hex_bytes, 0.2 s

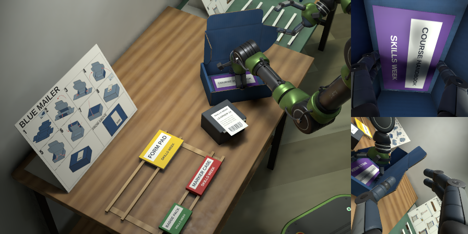R 381 1203 1490, -99 8 -12, -13 -84 52, 59, tips 0 -39 145, 12 37 146, -12 38 146. L 230 1425 1375, 0 100 0, -20 0 98, 115, tips 0 66 146, 12 -66 147, -12 -66 147. Base. Camera 1444, 0 76 65, 100 0 0

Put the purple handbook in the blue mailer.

7FB7FD8038008008008728008008008008008008008008008008008008008008001678008957E780077B7F28007827F2800800800
